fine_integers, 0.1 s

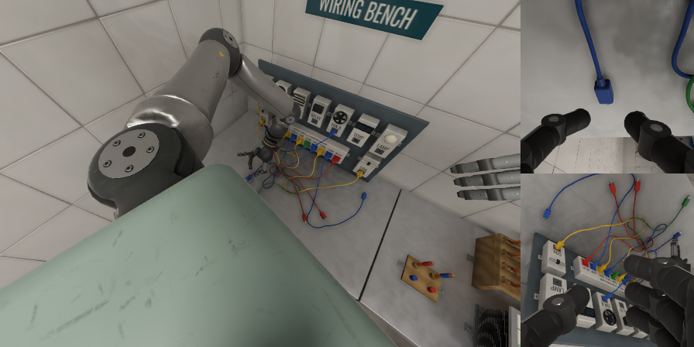R 503 -73 1299, 5 44 -89, -87 46 18, 27, tips 0 -23 145, 23 21 146, 0 21 146, -23 21 146. L 363 417 908, -50 7 -86, -8 -100 -3, 26, tips 0 23 145, 23 -103 129, 0 -21 146, -23 -101 131. Base. Camera 100 55 1572, 35 42 -84, 77 -64 0
50275,-7289,129861,-14029,24459,5370,2682,0,-2305,14480,2303,2146,14631,0,2146,14632,-2303,2147,14631,36278,41747,90752,-29814,1060,8030,2572,0,2266,14468,2303,-10272,12911,0,-2076,14602,-2303,-10098,13068,0,0,0

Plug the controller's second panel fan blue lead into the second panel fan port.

50315,-7284,129827,-14030,24463,5381,2673,0,-2303,14439,2303,2157,14626,0,2157,14626,-2303,2157,14626,35959,41912,90450,-29813,1036,8018,2632,0,2308,14480,2303,-10215,12892,0,-2098,14604,-2303,-10370,12883,17,-6,-2
